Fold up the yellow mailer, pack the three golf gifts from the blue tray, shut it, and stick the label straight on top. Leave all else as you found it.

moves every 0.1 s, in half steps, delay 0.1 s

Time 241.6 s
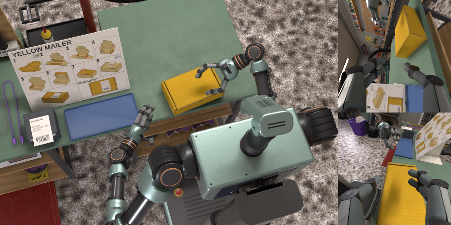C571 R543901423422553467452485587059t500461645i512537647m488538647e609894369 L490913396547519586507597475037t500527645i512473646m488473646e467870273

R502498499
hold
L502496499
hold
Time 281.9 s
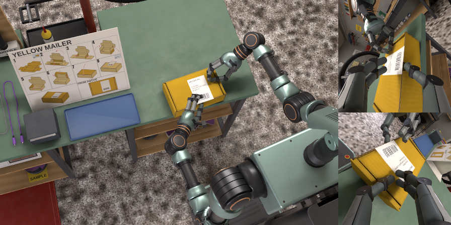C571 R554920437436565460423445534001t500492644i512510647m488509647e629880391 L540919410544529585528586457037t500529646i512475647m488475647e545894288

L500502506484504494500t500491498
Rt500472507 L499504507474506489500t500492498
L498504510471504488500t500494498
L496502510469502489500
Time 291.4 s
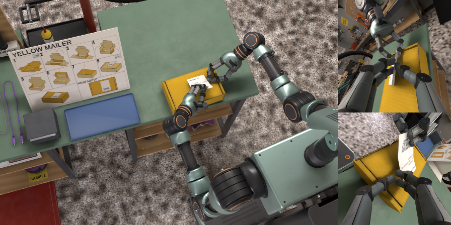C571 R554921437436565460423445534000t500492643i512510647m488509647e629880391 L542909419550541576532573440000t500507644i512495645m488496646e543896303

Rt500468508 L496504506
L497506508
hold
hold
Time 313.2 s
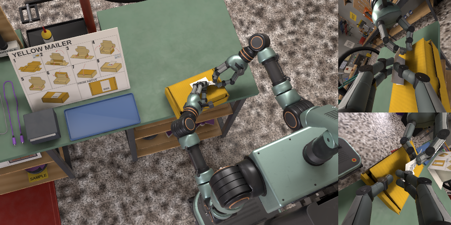C571 R559914429439566456421447530004t500489646i512510647m488510647e630885384 L543906421540539583538576447000t500505645i512493646m488494647e553896301

R506518498 L502508499491502495500
R503520497 L502510499491502495500
R503520497 L500510500492500497500
R503520497 L501510502492500497500
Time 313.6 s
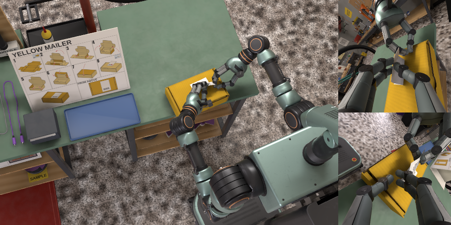C571 R559918429439566456421447529003t500490645i512510647m488510647e631885384 L544908421542542580540571442000t500505645i512493646m488494647e552896302

R503520497 L501508502492502497500
R501518497 L500506500494502496500
R501520497t500497501 L500504500495502498500
R500522500t500495502
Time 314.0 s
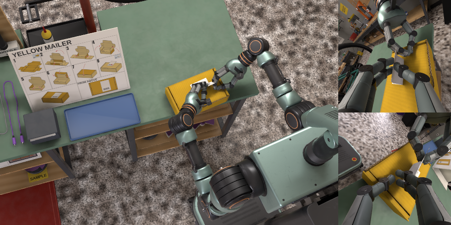C571 R560921428439566456421447529000t500494643i512510647m488510647e631885384 L544909421544545578540568438000t500505645i512493646m488494647e550896304

R498524501t500492503 L499504503497500499500
R498524501t500491504
R498526501t500489505
Rt500488506
Rt500486506m500498501
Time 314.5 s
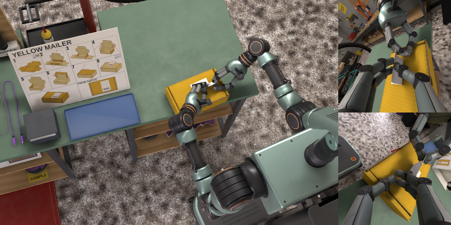C571 R560921428439565456421445529000t500495642i512510647m488511646e632885384 L544909421544546578541567438000t500505645i512493646m488494647e550896305

Rt500485507
R496524502t500483507
R496526502t500482507
R496528502t500481507m500498500 L500502504
R496532502t500480507 L500500504
R496536502t500479507 L498496505
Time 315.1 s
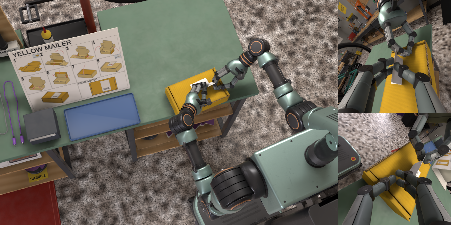C571 R560921428439565456421445529000t500495643i512510647m488510647e632885384 L544909421544546578541567438000t500505645i512493646m488494647e550896305

R496538502t500477507 L498492505
Rt500476508 L496490506
Rt500475508 L496494506
Rt500473508 L494494507
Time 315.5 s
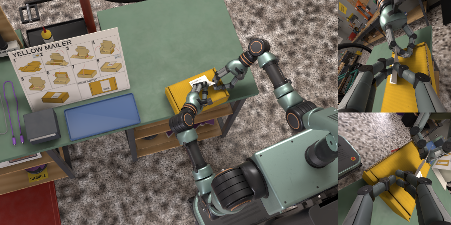C571 R560921428438565456421445529000t500495643i512510647m488510647e631885384 L544907420544546578541567438000t500505645i512493646m488494647e550896305

Rt500472508m500498499 L496494506
Rt500471508 L496498506
Rt500470508
Rt500469508
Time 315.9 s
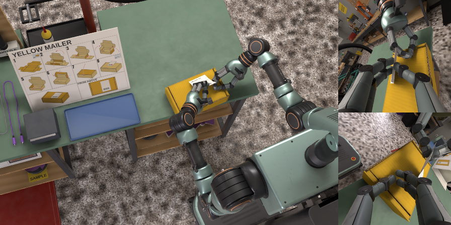C571 R560921428439565456421446529000t500494643i512510647m488510647e631885384 L544906420544546578541567438000t500505645i512493646m488494647e550896305

Rt500468508
Rt500467508
hold
Rt500466508
Rm500501500
Rt500466508 L495504509
Rt500465508 L494506511
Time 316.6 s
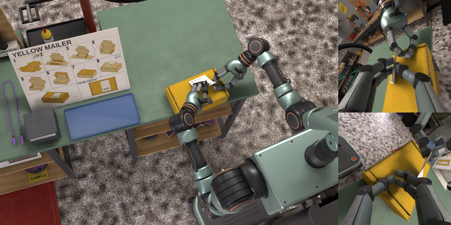C571 R560921428439566456421446529000t500493643i512510647m488509646e631885385 L544906420544546578541567438000t500505645i512493646m488494647e550896305

L492506512
Rt500464508 L491506510
hold
Rt500463508
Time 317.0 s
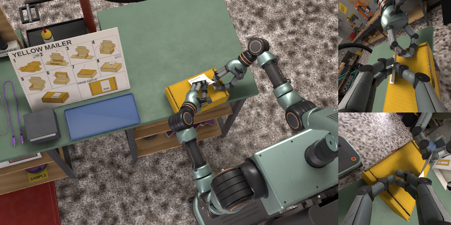C571 R560921428439566456421446529000t500493643i512510647m488510646e631885385 L543907421544546578541567438000t500505645i512493646m488494647e549896306

hold
hold
R500530500t500463508
R499516498t500462508
